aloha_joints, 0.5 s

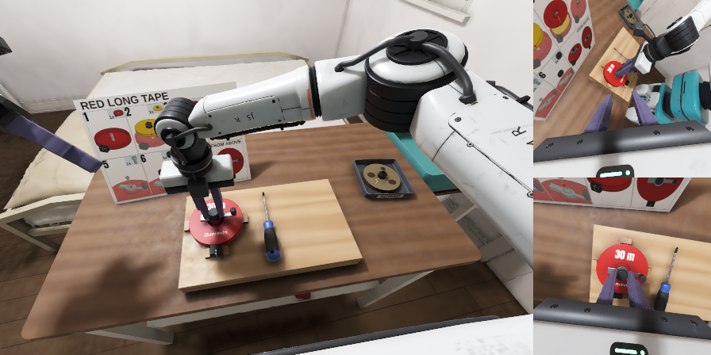R joints 96 -5 -109 75 -79 73 -104, 439 80 883, 0 0 -100, 2 -100 0, 24. L joints 81 57 -69 71 126 -102 -23, 469 273 1050, -23 -66 -71, -62 -46 63, 46. Torso joints 380. Base. Head -8 50. Camera 146 -11 1345, 64 -9 -77, -14 -99 0
[1.409, 0.987, -1.202, 1.242, 2.199, -1.782, -0.397, 0.36, 1.667, -0.087, -1.904, 1.303, -1.379, 1.273, -1.816, 0.19, 0.380, 0.000, 0.000, 0.000, -0.140, 0.872]

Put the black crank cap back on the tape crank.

[1.409, 0.986, -1.202, 1.241, 2.199, -1.783, -0.398, 0.36, 1.651, -0.091, -1.914, 1.298, -1.390, 1.261, -1.815, 0.00, 0.380, 0.000, 0.000, 0.000, -0.140, 0.872]
